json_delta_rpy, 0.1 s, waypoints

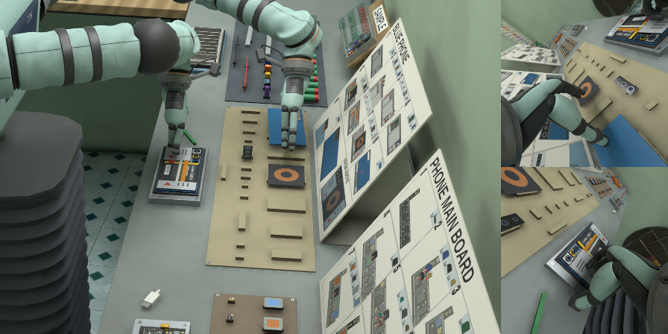R 375 87 24, 0 12 -99, -1 -99 -12, 25, tips 13 13 91, 13 64 92, 5 37 63. L 591 117 52, 0 -1 -100, 0 100 -1, 81, tips 13 9 103, 18 -87 105, 4 -89 105. Base. Camera 530 -1356 853, -1 86 -52, 100 4 5

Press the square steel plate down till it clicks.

{"right": {"position": {"x": 0.8, "y": 1.0, "z": -2.9}, "rotation": {"roll": 0.7, "pitch": 0.2, "yaw": 0.2}, "grip": 0.35, "thumb": {"thumb_x": 0.0, "thumb_y": -0.4, "thumb_z": -0.6}, "index": {"index_x": -0.6, "index_y": 5.1, "index_z": 3.7}, "middle": {"middle_x": -0.2, "middle_y": 0.0, "middle_z": -0.3}}, "left": {"position": {"x": 0.4, "y": -0.3, "z": 0.1}, "rotation": {"roll": 0.4, "pitch": 0.1, "yaw": 0.2}, "thumb": {"thumb_x": 0.0, "thumb_y": 0.3, "thumb_z": 0.8}, "index": {"index_x": -0.3, "index_y": -2.0, "index_z": -0.4}, "middle": {"middle_x": 0.0, "middle_y": 0.2, "middle_z": 0.0}}}
